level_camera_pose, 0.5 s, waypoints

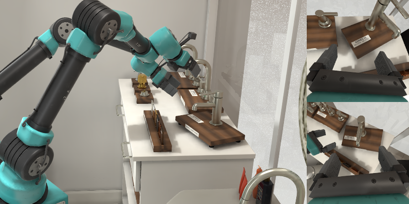R 148 510 1760, 50 70 51, 72 0 -70, 94. L 121 664 1979, 80 59 -14, -17 0 -99, 94. Camera 825, 1 35 94, 100 -4 0
R537627690550570551572500430094 L530666745580559486483500401094

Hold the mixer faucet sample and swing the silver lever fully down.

done
